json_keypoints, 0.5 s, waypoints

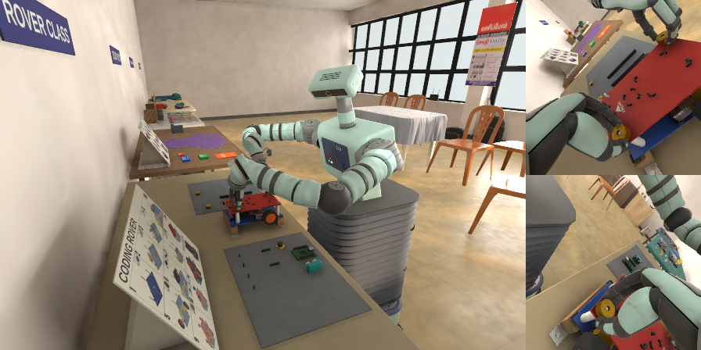R 426 -43 103, 0 -1 -100, -17 99 -1, 24, tips 13 21 104, 20 58 105, 5 58 105. L 583 57 104, 0 1 -100, -10 99 1, 17, tips 12 -26 104, 20 -57 105, 5 -55 105. Base. Camera 793 930 560, -31 -88 -35, -94 34 -1
{"right": {"points": [426.3, -42.5, 223.2, 430.1, -65.2, 103.4, 422.7, -21.4, 103.0], "thumb": [12.7, 21.1, 104.4], "index": [20.0, 58.1, 105.3], "middle": [5.4, 58.2, 105.4]}, "left": {"points": [583.5, 56.7, 224.2, 581.3, 75.9, 104.3, 585.0, 39.0, 104.1], "thumb": [12.1, -26.4, 103.6], "index": [19.6, -56.6, 105.2], "middle": [4.7, -55.5, 104.5]}, "base": [0.0, 0.0, 0.000]}

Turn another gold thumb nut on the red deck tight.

{"right": {"points": [426.3, -43.0, 223.2, 434.4, -50.1, 103.1, 416.8, -34.9, 103.3], "thumb": [13.9, 35.5, 101.0], "index": [19.2, 50.0, 103.5], "middle": [5.4, 50.4, 103.3]}, "left": {"points": [581.6, 55.9, 224.6, 593.2, 73.4, 104.6, 569.7, 38.9, 104.6], "thumb": [11.9, -24.5, 103.9], "index": [20.2, -59.6, 105.1], "middle": [4.5, -58.0, 104.6]}, "base": [-0.1, 0.0, 0.000]}
